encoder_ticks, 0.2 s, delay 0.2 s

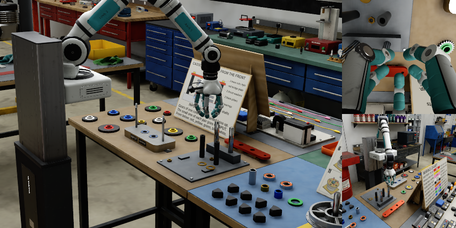R joints 32 37 102 0 42 -70, 519 -286 171, 0 0 -100, 79 61 0, 33, tips 0 -25 146, 23 -8 147, 14 20 147, -14 20 147, -24 -8 147. Torso joints 839. Base. Camera -803 -1834 817, 56 77 -31, 81 -59 2
2412,2464,3203,2047,2526,1256,33,0,-25,146,23,-8,147,14,20,147,-14,20,147,-24,-8,147,839,0,0,2048

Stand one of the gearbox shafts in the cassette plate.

2428,2501,3138,2048,2554,1281,34,0,-25,146,23,-7,147,14,20,147,-14,20,146,-24,-8,147,839,0,0,2048
